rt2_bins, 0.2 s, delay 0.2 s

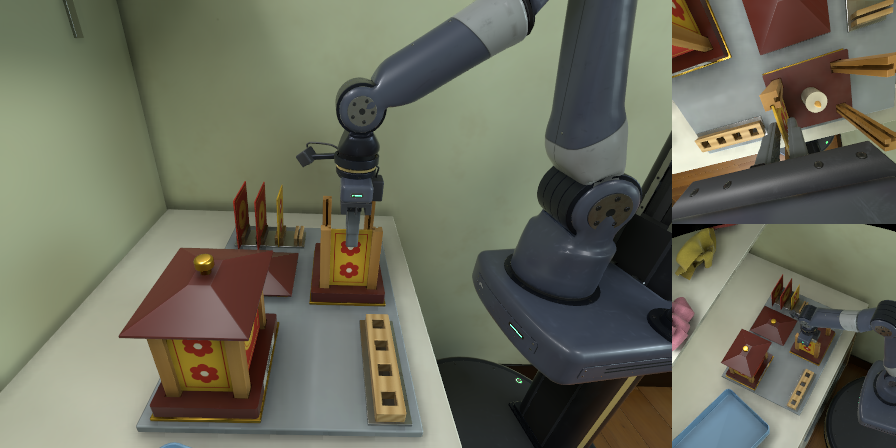R 447 -50 155, 0 0 -100, -15 -99 0, 14. Base. Camera 563 449 477, -15 -85 -50, -99 15 4

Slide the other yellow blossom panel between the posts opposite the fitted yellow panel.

0 128 127 143 128 128 128 209 128 128 128
